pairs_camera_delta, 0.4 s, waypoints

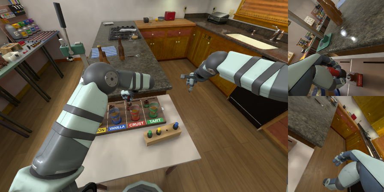R 258 -52 599, 0 70 71, 22 -70 68, 46, tips 12 10 104, 20 68 106, 6 68 106, -9 34 55. L -103 20 699, 0 70 71, 88 34 -34, 22, tips 13 -22 104, 20 -56 105, 5 -56 105, -8 -36 47. Base. Camera 642, 0 -70 -71

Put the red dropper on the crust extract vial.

R: position x=+0 y=+0 z=+0 rotation rx=+0.0 ry=-0.1 rz=+0.1 thumb thumb_x=+0 thumb_y=+0 thumb_z=+0 index index_x=+0 index_y=+1 index_z=+0 middle middle_x=+0 middle_y=+0 middle_z=+0 ring ring_x=+0 ring_y=+0 ring_z=+0 | L: position x=+0 y=+22 z=+23 rotation rx=+0.0 ry=+0.2 rz=+0.7 grip=-14 thumb thumb_x=+2 thumb_y=-16 thumb_z=-5 index index_x=-1 index_y=+7 index_z=-2 middle middle_x=+0 middle_y=+7 middle_z=-3 ring ring_x=+0 ring_y=+0 ring_z=+0 | base forward=+0 left=+0 turn_left=+0.0
